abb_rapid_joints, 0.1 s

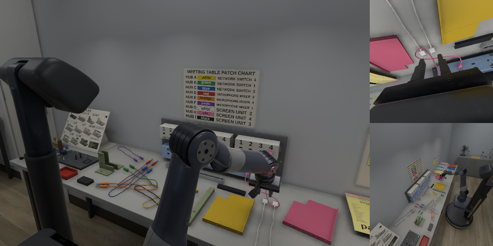R joints 27 26 84 21 43 -39, 567 -202 101, 53 0 -85, 0 100 0, 34. Torso joints 337. Base. Camera -268 -271 640, 85 45 -29, 46 -89 -1
MoveAbsJ [27.4,25.7,84.3,20.9,42.6,-39.2], vmax, fine, tool0;
g_MoveTo 33.7;
Set_torso [336.9];
Set_base [0.0,0.0,0.0];

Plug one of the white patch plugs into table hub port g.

MoveAbsJ [27.1,28.3,85.6,22.4,38.8,-41.1], vmax, fine, tool0;
Set_base [-0.1,0.1,0.0];
